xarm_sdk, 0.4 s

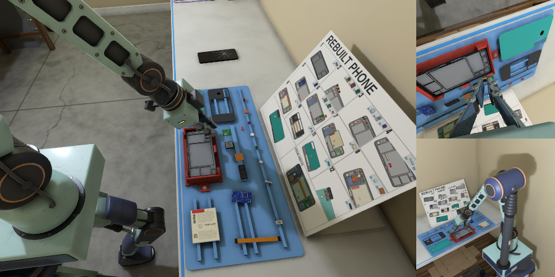R 410 193 59, 47 20 -86, 1 97 23, 11. Camera 369 -263 578, 4 63 -78, 99 -11 -3
arm.set_servo_cartesian([409.8, 193.4, 59.1, 164.9, 27.2, 172.6])
arm.set_gripper_position(69)

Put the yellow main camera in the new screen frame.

arm.set_servo_cartesian([398.3, 208.0, 51.2, 164.6, 28.1, 172.6])
arm.set_gripper_position(57)
